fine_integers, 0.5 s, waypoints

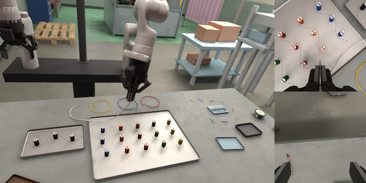R 501 -209 204, 0 0 -100, 0 100 0, 85. L 711 225 152, 28 -20 -94, -56 -83 1, 1. Camera 1249 96 529, -81 23 -54, 19 97 12
50148,-20938,20413,11,-31407,-14,8530,71055,22534,15176,28598,-8670,5079,145

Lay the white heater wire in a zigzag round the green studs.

50135,-20953,20419,11,-31416,-2,8540,68832,31330,5511,30622,-2247,5438,0
